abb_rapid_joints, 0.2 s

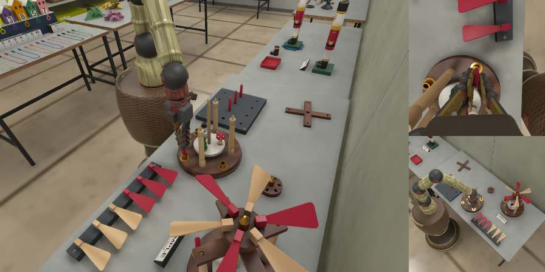R joints 40 5 35 103 0 37 56, 399 -308 103, 0 -1 -100, -100 9 0, 12. Torso joints 195. Base. Camera 814 -846 726, -38 65 -66, 87 48 -3
MoveAbsJ [39.8,5.1,35.4,102.7,-0.4,36.6,55.6], vmax, fine, tool0;
g_MoveTo 12.0;
Set_torso [194.7];
Set_base [0.0,0.0,0.0];

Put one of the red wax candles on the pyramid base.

MoveAbsJ [39.8,6.2,36.4,102.5,-0.5,34.7,55.7], vmax, fine, tool0;
g_MoveTo 0.0;
Set_base [0.1,-0.1,0.0];
